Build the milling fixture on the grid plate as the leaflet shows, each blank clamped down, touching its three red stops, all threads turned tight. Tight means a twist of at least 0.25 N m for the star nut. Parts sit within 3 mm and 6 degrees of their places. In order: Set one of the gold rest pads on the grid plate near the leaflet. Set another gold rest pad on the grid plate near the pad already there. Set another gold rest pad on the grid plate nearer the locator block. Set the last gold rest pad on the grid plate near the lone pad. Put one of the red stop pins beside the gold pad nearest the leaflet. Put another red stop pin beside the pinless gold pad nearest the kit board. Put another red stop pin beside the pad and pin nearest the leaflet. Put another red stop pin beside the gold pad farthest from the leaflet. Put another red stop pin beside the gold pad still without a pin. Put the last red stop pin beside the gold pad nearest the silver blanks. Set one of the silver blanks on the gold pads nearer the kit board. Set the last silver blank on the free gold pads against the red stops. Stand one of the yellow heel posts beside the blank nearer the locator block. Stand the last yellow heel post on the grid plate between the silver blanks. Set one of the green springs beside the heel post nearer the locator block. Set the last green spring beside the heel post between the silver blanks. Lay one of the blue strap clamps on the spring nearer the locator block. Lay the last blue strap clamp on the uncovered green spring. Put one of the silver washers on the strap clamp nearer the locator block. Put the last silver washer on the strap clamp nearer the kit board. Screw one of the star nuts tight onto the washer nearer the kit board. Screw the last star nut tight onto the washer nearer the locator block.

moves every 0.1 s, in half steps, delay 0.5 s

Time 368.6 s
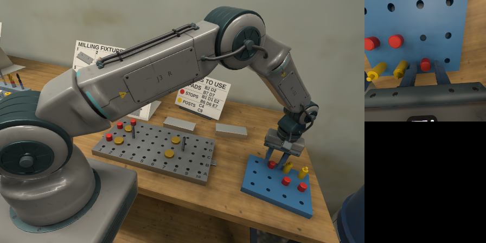C536 R591631375500600500408500540036e523522349

hold
hold
hold
R500478500
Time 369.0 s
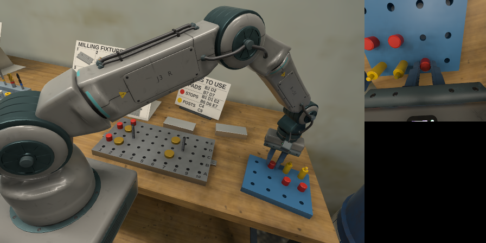C536 R591631375500600500408500540022e523522349

R494456500
R466440502500498500500
R433442504
R409448508500496500500
R399460509500496500500
R393468508499496502500
R391474509499494502500
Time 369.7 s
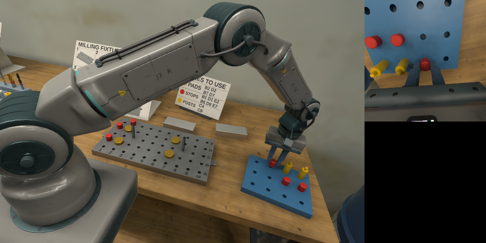C536 R591627375500600500408500540022e522519348

R391478509
R390482507500496500500
R388484507500494500500
R388488507500494502500
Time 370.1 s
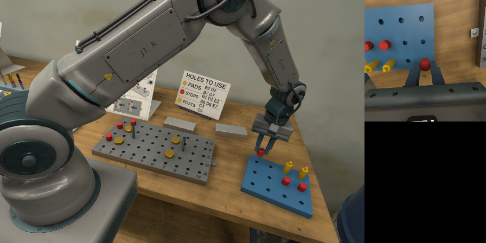C536 R574617376501600500407501538022e511502348

R389492509499494502500
R391494509
R389498509500496500500
R388502507500494500500
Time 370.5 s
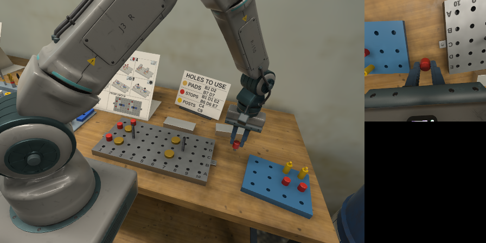C536 R552612377501600500406501535022e498489348

R390508507
R391514509500496502500
R393524508500496502500
R401532508500496500500
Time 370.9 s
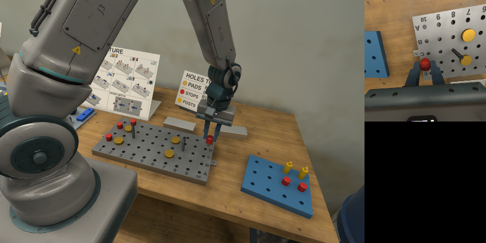C536 R529610379500600500405500531022e485481348

R427542506500496500500
R455546503
R482542500
R494532501
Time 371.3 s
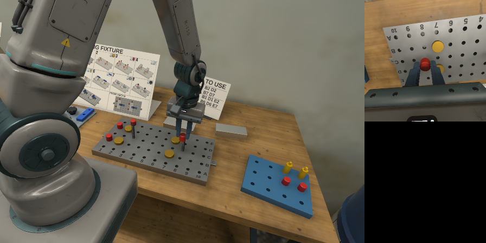C536 R506612380500600500404500528022e475476349

R500516500
hold
hold
R500500500
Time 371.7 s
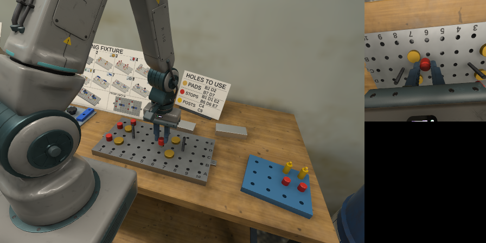C536 R490620381501600500403500526022e471479356

hold
R498508500
R496514501
R496518501
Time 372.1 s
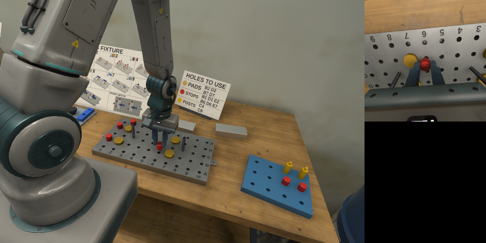C536 R489624381500600500403500526022e474481359

R498518500
R500520500
R500520500
R500512500
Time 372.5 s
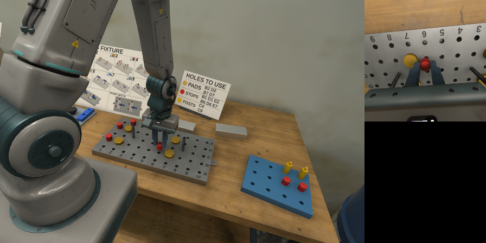C536 R489625381500600500403500526022e474482360

R500504500
hold
hold
R500502500500500500514
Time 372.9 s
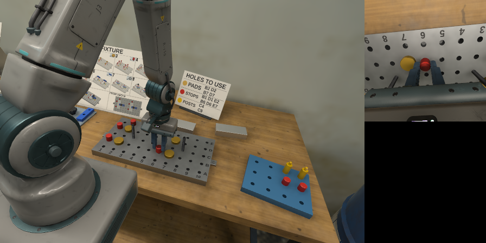C536 R489629381500600500403500526022e476485363

hold
hold
hold
hold
